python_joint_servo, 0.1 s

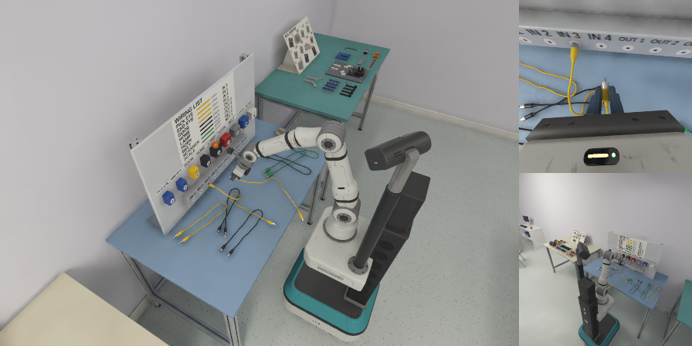R joints -8 14 112 1 26 -3, 614 84 116, 46 8 -88, 18 -98 1, 13. Torso joints 349. Base. Camera -20 948 1254, 34 -60 -72, -87 -49 0
arm.servo_j([-0.147, 0.244, 1.950, 0.022, 0.459, -0.050])
arm.gripper.move(0.013)
torso.move(0.349)
base.move(0.000, 0.000, 0.000)

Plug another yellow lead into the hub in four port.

arm.servo_j([-0.202, 0.337, 1.832, -0.188, 0.498, 0.324])
arm.gripper.move(0.000)
